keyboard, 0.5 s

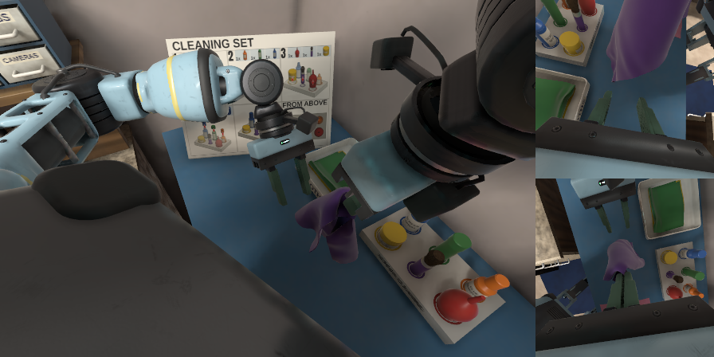R 107 236 148, -10 98 20, 89 0 45, 2. L 52 379 259, 29 79 -54, -89 1 -45, 44. Base. Head 36 52. Camera 482, 0 79 62, 100 0 0

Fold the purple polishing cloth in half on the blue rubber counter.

R> d4 r26 w10 i2 j1 x2 L> d8 r4 s8 k6 l3
